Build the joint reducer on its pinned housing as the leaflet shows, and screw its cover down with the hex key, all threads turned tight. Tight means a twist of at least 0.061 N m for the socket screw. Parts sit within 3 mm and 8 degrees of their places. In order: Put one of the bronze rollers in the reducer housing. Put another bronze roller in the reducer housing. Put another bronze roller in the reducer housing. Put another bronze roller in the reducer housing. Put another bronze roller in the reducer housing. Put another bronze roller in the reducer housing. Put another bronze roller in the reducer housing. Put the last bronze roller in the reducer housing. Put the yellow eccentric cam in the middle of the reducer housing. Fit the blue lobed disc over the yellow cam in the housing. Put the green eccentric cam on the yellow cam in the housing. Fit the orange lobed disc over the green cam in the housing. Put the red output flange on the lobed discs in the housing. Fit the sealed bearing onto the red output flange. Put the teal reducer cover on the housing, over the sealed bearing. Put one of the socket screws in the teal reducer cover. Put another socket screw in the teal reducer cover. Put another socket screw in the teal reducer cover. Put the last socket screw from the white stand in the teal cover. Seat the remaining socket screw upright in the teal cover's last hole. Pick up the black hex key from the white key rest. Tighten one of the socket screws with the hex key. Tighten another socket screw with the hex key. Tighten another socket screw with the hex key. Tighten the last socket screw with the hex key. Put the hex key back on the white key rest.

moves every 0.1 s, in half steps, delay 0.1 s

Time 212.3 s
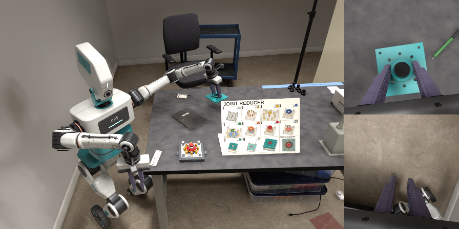C535 R451721426500600500400500491025e379662443 L563724613526595517554500416050e489692639

L456504379498518502500e509476481
L456502381498518502500
L456502381498518502500
L456500379498518500500
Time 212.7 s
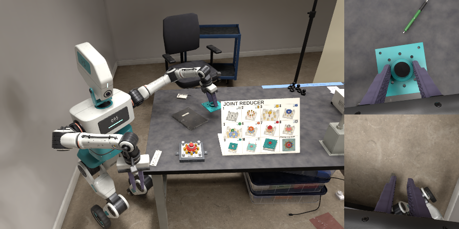C535 R451721426500600500400500491025e379662443 L554725587527595513542501409050e492687633

L458500379498518500500e517464453
L456500379498518502500e516460445
L456500379498520502500e516462439
L456500381498520500500
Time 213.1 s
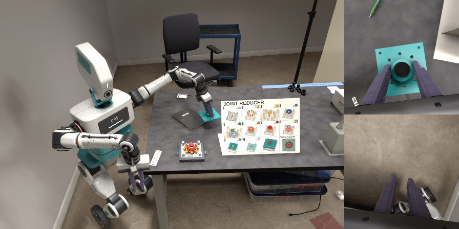C535 R451721426500600500400500491025e379662443 L544725560528595509528501404050e496679621

L456500381498518500500
L456500379498518500500
L458500381498518500500e506470413
L458500381500518500500e500472414
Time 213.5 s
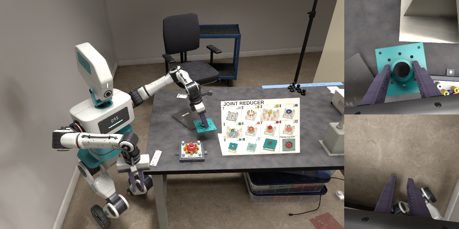C535 R451721426500600500400500491025e379662443 L535725534529595505515501401050e498672603

L458498383498518500500e498478408
L458500389498518500500e494486412
L463502402498516500500e490492420
L475502430498512500500e492496442
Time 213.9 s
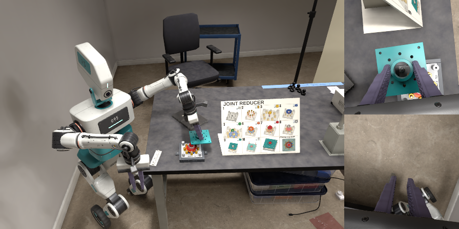C535 R451721426500600500400500491025e379662443 L526725510529596501502501400050e497668583

L485502457498508500500
L493500482
hold
L500498500
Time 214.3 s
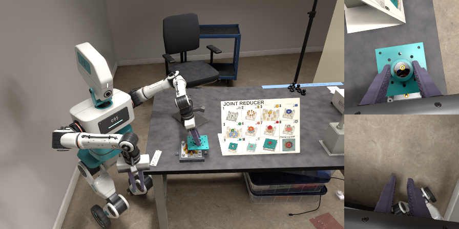C535 R451721426500600500400500491025e379662443 L524726504529596499498500400050e497668579

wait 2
L494500500
L486500501
L476500502
L468502500
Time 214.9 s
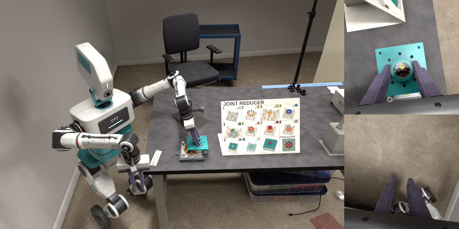C535 R451721426500600500400500491025e379662443 L522726504529596499499500400050e497668579

L470504500
L474506502
L484510501
L492514501
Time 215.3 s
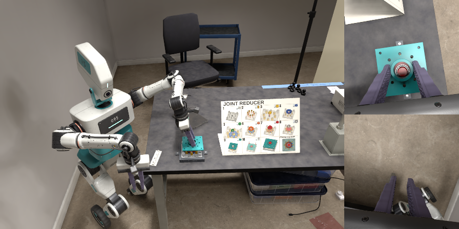C535 R451721426500600500400500491025e379662443 L516727504530596499499500400050e496668580

L498516500
L500516500
L500514500
L498512500
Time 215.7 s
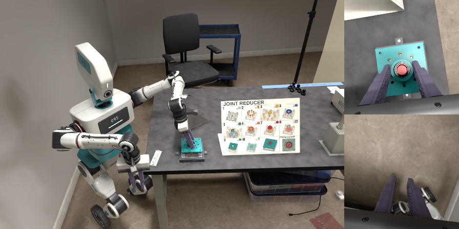C535 R451721426500600500400500491025e379662443 L515731504529596499499500400050e497669580

L498508500
L500506500500500500510
L502502500500500500504
hold
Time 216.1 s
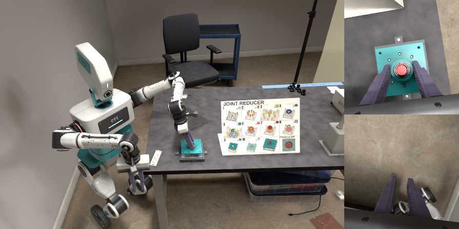C535 R451721426500600500400500491025e379662443 L515733504529596499499500400050e498670580

hold
hold
hold
hold
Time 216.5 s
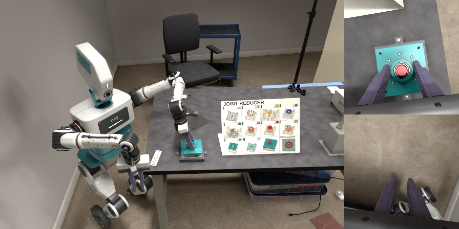C535 R451721426500600500400500491025e379662443 L515733504529596499499500400054e498670580

hold
L498490500
L494478500500502500500
L480472501500512502500e492484507
L462472503502524506467
L438482504503538512500
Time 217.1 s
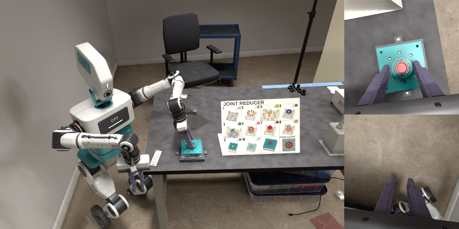C535 R451721426500600500400500491025e379662443 L512728504528596498492500400054e496667581

L414496504505552516500
L402504507507560518500
L396504509509564517500e502502502
L395502511511566517500e499500492
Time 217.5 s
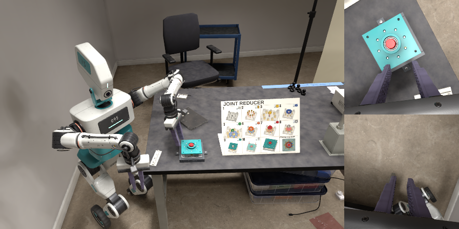C535 R451721426500600500400500491025e379662443 L493727505515599493453501412026e497668583

L395502511513564515500e498502478
L408510510513556513500e498506472
L426520507511546511500e498508472
L452532505507530508500
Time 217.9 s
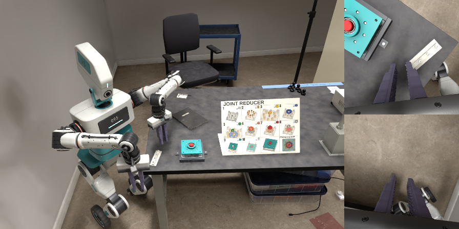C535 R451721426500600500400500491025e379662443 L472728508503600498418501442021e497669578

L476538504504514504500
L492532503
L498522500500500502500
L500512500
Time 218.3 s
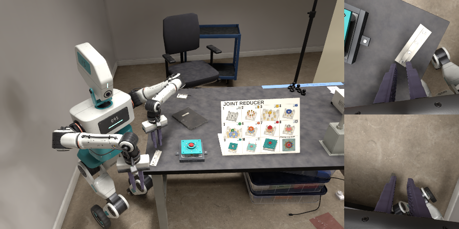C535 R451721426500600500400500491025e379662443 L467735508500600500413501451021e498672576

L502504500
hold
hold
L500508498
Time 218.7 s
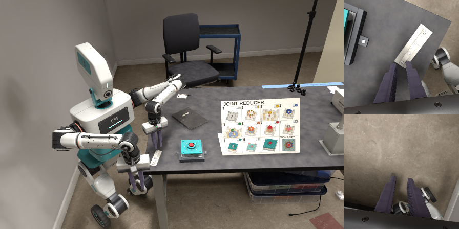C535 R451721426500600500400500491025e379662443 L467737508500600500413500451021e498672576

L500518498
L498528498
L498532496
L500526498
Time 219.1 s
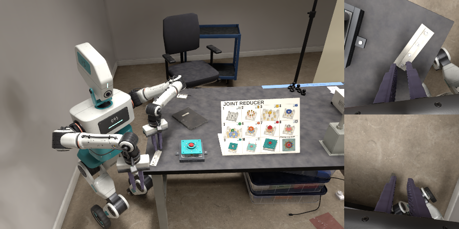C535 R451721426500600500400500491025e379662443 L466742508500600500413500451021e499675575

L500516500
L500508500
hold
hold
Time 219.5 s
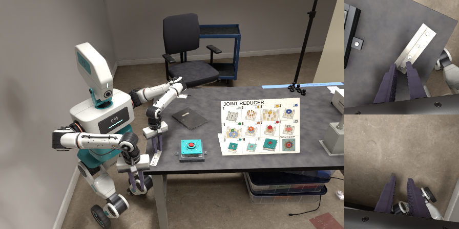C535 R451721426500600500400500491025e379662443 L466744508500600500413500451021e499676575

L500500500500500500480
hold
hold
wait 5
L500488500
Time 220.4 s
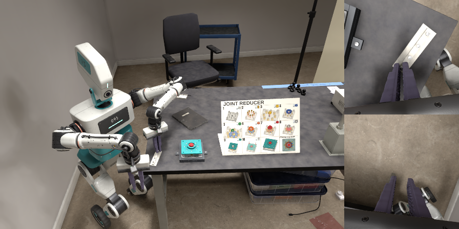C535 R451721426500600500400500491025e379662443 L466744508500600500413500451007e499676575

L500470500
L500446500e490472505
L502430500e486466505
L514428493e486472503
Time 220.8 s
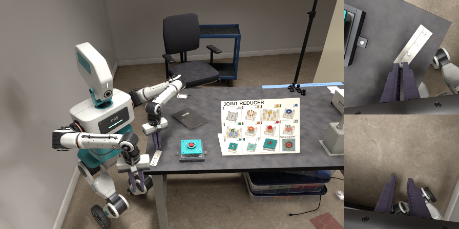C535 R451721426500600500400500491025e379662443 L467733507500600500413500451007e497671576

L533440488
L564464473
L592488462
L609500454e502516476
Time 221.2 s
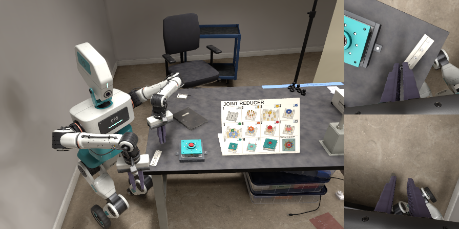C535 R451721426500600500400500491025e379662443 L480725502499600500413499451007e497670574

L613504454e498514468
L596514461e498516468
L572524471e500518476
L541526483e501514488
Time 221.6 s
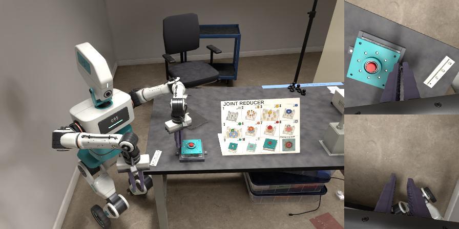C535 R451721426500600500400500491025e379662443 L501727494499600501413499451007e496674567

L514524493
L502512498
hold
hold
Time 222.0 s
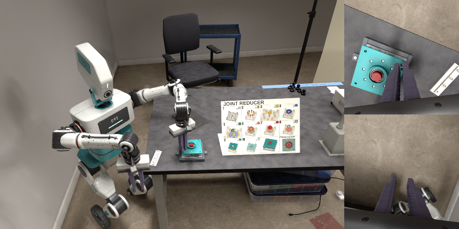C535 R451721426500600500400500491025e379662443 L502730493500600500413500451007e497675567

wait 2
L500502500
L502504498
L502506498
L500508500
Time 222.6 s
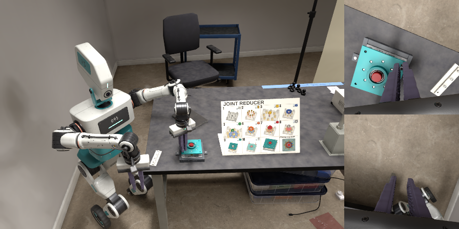C535 R451721426500600500400500491025e379662443 L503731493500600500413500451007e497676567

L498510500
L500510500
L500508500
L500506500
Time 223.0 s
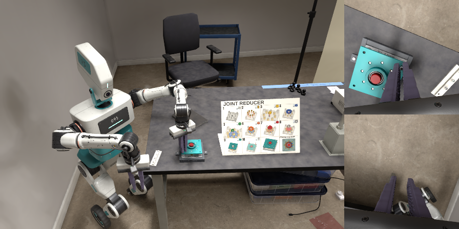C535 R451721426500600500400500491025e379662443 L503733493500600500413500451007e497677567

L500504500500500500510
L500502500500500500507
hold
hold
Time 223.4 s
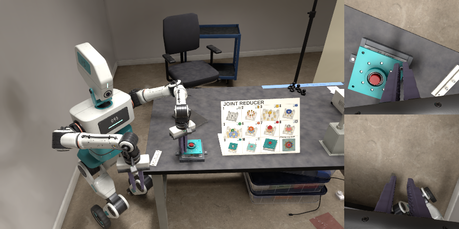C535 R451721426500600500400500491025e379662443 L502733493500600500413500451007e497677567

hold
hold
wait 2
L500490500
L496480500500502500500
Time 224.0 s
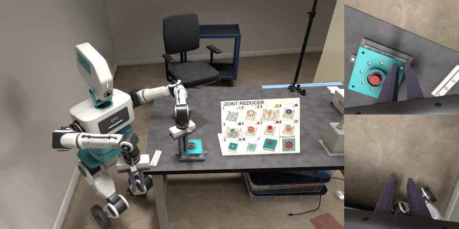C535 R451721426500600500400500491025e379662443 L503733493500600500413500451014e497677567

L480472503500504500500
L463470509500508500506
L435480515500514500500
L411492520500518500500e497480516
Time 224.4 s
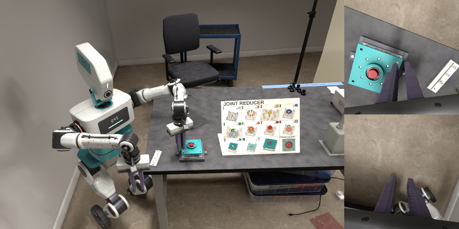C535 R451721426500600500400500491025e379662443 L496727494500600500411500455014e496674568

L397500523500520500500
L393504523500520500500
L405512521500518502500
L423520517502516502500
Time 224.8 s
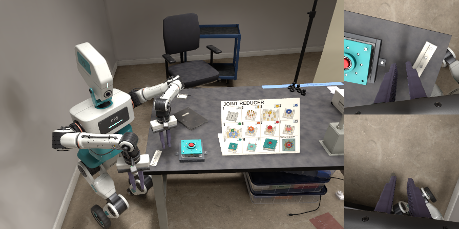C535 R451721426500600500400500491025e379662443 L474728499501600499405501469020e496671570

L451530511502510502500
L476538504500504502500e504508498
L492534503
L498522500
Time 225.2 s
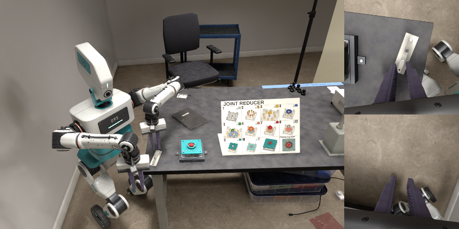C535 R451721426500600500400500491025e379662443 L465735501501600500403501475020e496672569

L500510500
hold
L502500500
hold
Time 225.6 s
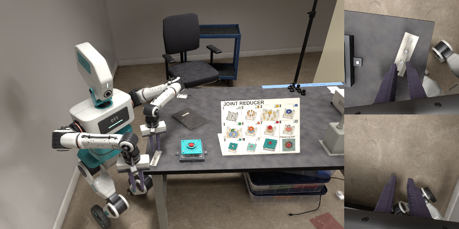C535 R451721426500600500400500491025e379662443 L465737501500600500403500475020e496673569

hold
hold
L498508498
L498518496
L500530498
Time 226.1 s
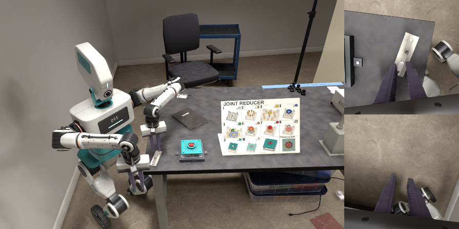C535 R451721426500600500400500491025e379662443 L465738501500600500403500475020e497674568

L500534498
L500526498
L498516500
hold
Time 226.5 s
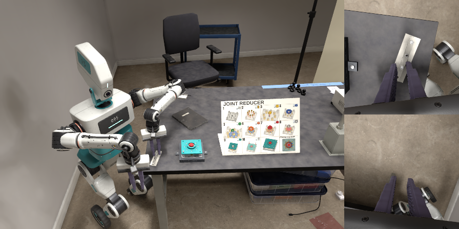C535 R451721426500600500400500491025e379662443 L465744500500600500403500475020e498677568

L502502500
L502500500500500500480
L500500500
hold
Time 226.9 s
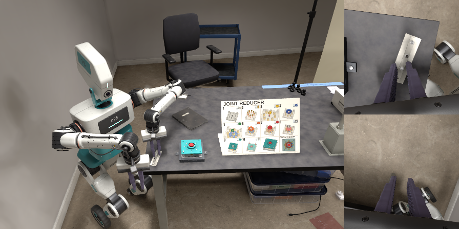C535 R451721426500600500400500491025e379662443 L465745500500600500403500475020e498677568

hold
hold
hold
L500490500
L500476500
